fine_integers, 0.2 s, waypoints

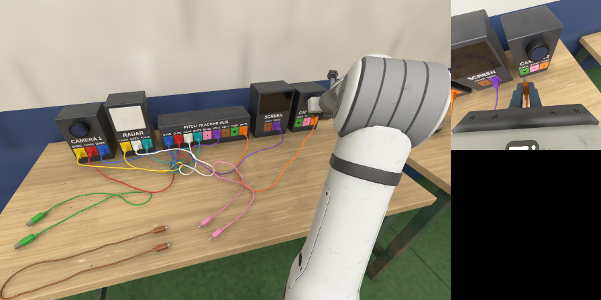R 649 -334 143, 70 -13 -70, -19 -98 -1, 12. Base. Head -12 38. Camera 8 133 530, 77 -16 -61, -20 -98 0
64889,-33445,14288,28224,-2671,11884,1173,0,0,0,-2023,6588

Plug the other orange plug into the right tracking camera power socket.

66289,-36651,13564,28539,-1699,12011,0,17,0,0,-2011,6593
